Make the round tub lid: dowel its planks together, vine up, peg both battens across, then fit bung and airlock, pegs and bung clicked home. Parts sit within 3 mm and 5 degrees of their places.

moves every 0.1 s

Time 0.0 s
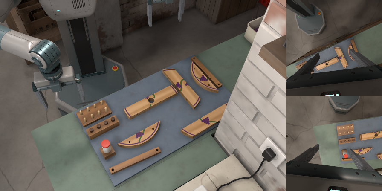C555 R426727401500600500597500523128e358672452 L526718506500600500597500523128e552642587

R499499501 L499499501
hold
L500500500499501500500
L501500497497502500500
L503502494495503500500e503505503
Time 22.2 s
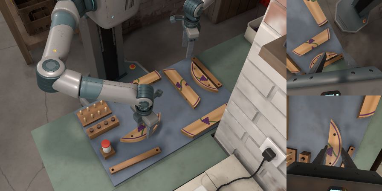C555 R503780401501600500563499423055e419695413 L557763504500600499485501599068e612681568

R532492542500463501500 L536492520501506500500e510500540
R534496544500460500500 L530493517501505500500e507501532
R534498545500459500500 L524494514500504500500e505502526
R534499545501459500500 L518495511500503499500
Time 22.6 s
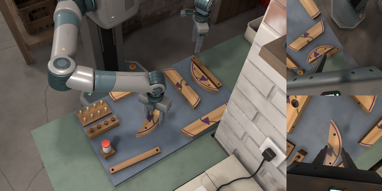C555 R514778415500600499590500457055e430694413 L568760510499600500491500600068e615681580

R533499545501459500500e541498506 L511497507
R533499544500459500500 L505498504
R533498543500460499500
R532499543500461500500
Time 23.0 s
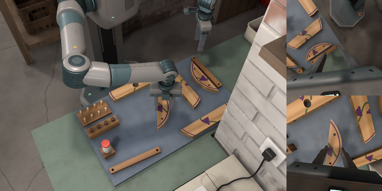C555 R525778429500600500600500503055e443694415 L571760512500600500493500600068e616682583

R530500540500464500500
R527503537500467500500
R522510530500473499500
R517518523501479499500
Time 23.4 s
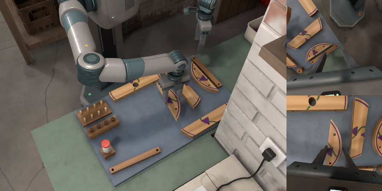C555 R535779441500600500591500541055e454695418 L571760512500600500492500600068e616681583

R510523514501487499500
R505524508500493500500
R501519503
R499514501
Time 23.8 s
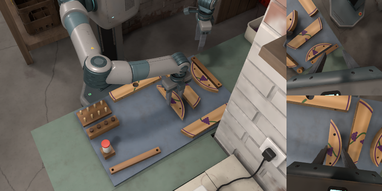C555 R538787445500600500586500551055e459700419 L571760512500600500492500600068e616681583

R499507500
hold
hold
hold
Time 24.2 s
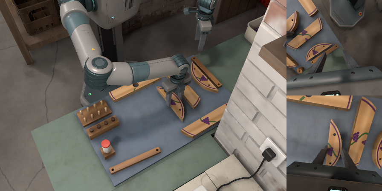C555 R538789445500600500586500551055e459701419 L571760512500600500492500600068e616681583

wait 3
R498499500 L498499500
L497499499
hold
L498499500
hold
